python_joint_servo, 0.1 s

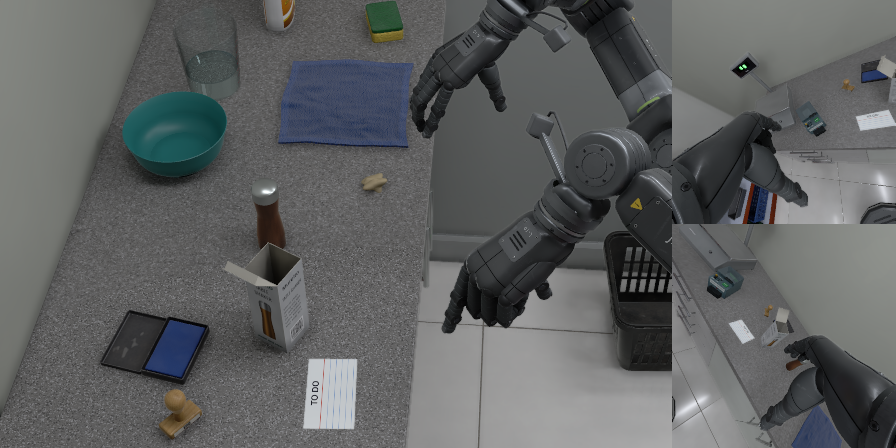R joints 42 102 9 119 106 -95 31, 284 -394 354, 0 0 -100, 100 0 0, 96, tips 15 -12 123, 21 106 124, 4 106 125, -13 107 122, -28 104 102. L joints 140 13 -92 79 101 -92 66, 435 -9 441, 0 0 -100, -100 0 0, 72, tips 15 12 123, 15 -105 124, 6 -44 75, -10 -39 69, -22 -39 61. Torso joints 327. Camera 838 663 1429, -21 -64 -74, -93 37 -5
right.servo_j([0.732, 1.775, 0.154, 2.082, 1.857, -1.659, 0.533])
right.gripper.move(0.096)
right.move_thumb(0.015, -0.012, 0.123)
right.move_index(0.021, 0.106, 0.124)
right.move_middle(0.004, 0.106, 0.125)
right.move_ring(-0.013, 0.107, 0.122)
right.move_little(-0.028, 0.104, 0.102)
left.servo_j([2.440, 0.227, -1.613, 1.386, 1.765, -1.611, 1.159])
left.gripper.move(0.072)
left.move_thumb(0.015, 0.012, 0.123)
left.move_index(0.015, -0.105, 0.124)
left.move_middle(0.006, -0.044, 0.075)
left.move_ring(-0.010, -0.039, 0.069)
left.move_little(-0.022, -0.039, 0.061)
torso.move(0.327)

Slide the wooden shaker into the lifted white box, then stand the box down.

right.servo_j([0.704, 1.759, 0.149, 2.066, 1.826, -1.606, 0.562])
left.gripper.move(0.071)
left.move_index(0.016, -0.106, 0.124)
left.move_middle(0.006, -0.043, 0.075)
left.move_ring(-0.010, -0.039, 0.068)
left.move_little(-0.021, -0.040, 0.061)
